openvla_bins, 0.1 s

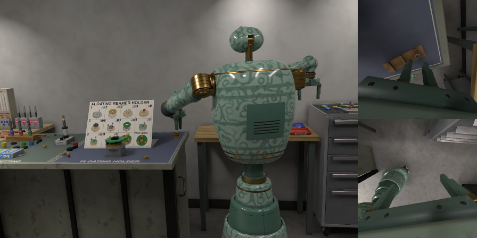R 798 -132 1869, 6 98 20, 99 -8 12, 110. L -2 59 2049, 6 98 19, 65 -18 74, 26. Base. Camera 511, -6 -98 -20

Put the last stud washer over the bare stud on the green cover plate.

128 128 128 128 128 128 255 128 128 128 128 128 128 60 128 128 128
